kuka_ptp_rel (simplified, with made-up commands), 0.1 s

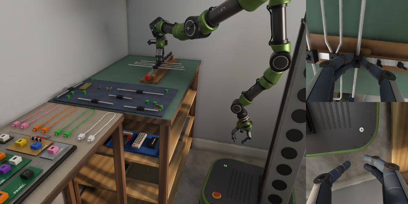R joints 0 -22 57 0 -68 0, 102 -222 415, 12 0 -99, 99 0 12, 30, tips 0 -24 146, 12 23 147, -12 23 147. L joints -33 54 38 31 -67 126, 651 -210 866, -2 2 -100, 15 -99 -2, 14, tips 0 16 146, 12 -15 147, -12 -15 147. Torso joints 566. Base. Camera 58 1133 1260, 39 -82 -42, -90 -43 0

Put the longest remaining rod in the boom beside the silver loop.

R: GRIP(30.0)
L: GRIP(16.7)
L: SET_thumb({thumb_x 0.0, thumb_y 2.4, thumb_z 0.2})
L: SET_index({index_x 0.0, index_y -2.3, index_z 0.2})
L: SET_middle({middle_x 0.0, middle_y -2.2, middle_z 0.2})
